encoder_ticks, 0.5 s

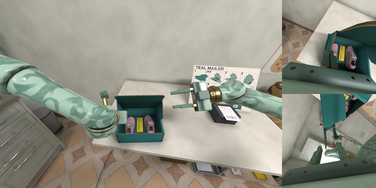R joints 80 65 -80 106 -37 54 42, 462 -140 1122, 5 97 -22, -75 -10 -66, 45. L joints 120 24 -126 132 -159 88 97, 461 109 1019, 67 2 -74, 5 -100 2, 2. Torso joints 346. Base. Head 0 38. Camera 150 0 1395, 79 0 -62, 0 -100 0
2958,2782,1138,3258,1625,2658,2526,45,3415,2326,619,3551,242,3048,3149,2,346,0,0,2048,2047,2480

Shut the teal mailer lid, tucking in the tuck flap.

2874,2683,1180,3211,1761,2651,2480,5,3414,2326,618,3549,240,3047,3151,0,346,0,0,2048,2048,2481
